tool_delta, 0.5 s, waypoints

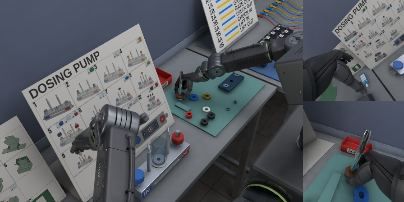R 101 902 1067, -33 90 -29, -66 0 75, 20, tips 13 17 104, 12 62 105, 6 36 57, -8 34 51, -17 33 46. L -139 632 525, 0 100 0, 76 0 -65, 81, tips 13 10 103, 18 -89 104, 3 -90 105, -11 -90 102, -24 -88 86. Base. Camera 934, -1 66 75, 100 2 0

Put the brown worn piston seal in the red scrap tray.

R517500463500500500485t501512498i502486497m500500496r500500497l500500497 L500500500 B500500500
